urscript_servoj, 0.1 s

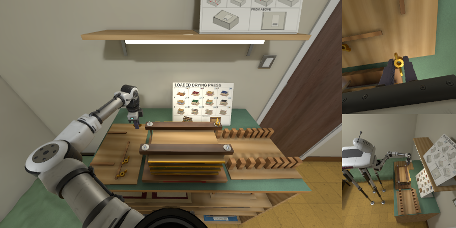R joints -64 93 87 87 -93 -93 64, 772 201 110, 0 0 -100, 100 6 0, 20. Torso joints 673. Base. Head 0 39. Camera 256 0 616, 78 0 -63, 0 -100 0
servoj([-1.1219, 1.6200, 1.5199, 1.5204, -1.6159, -1.6288, 1.1131])
rq_move(208)
set_torso([0.673])
set_base([0.000, 0.000, 0.0000])
set_head([-0.0002, 0.6799])

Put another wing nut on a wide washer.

servoj([-1.1294, 1.7146, 1.4438, 1.4894, -1.7034, -1.7125, 1.0836])
rq_move(255)
set_torso([0.670])
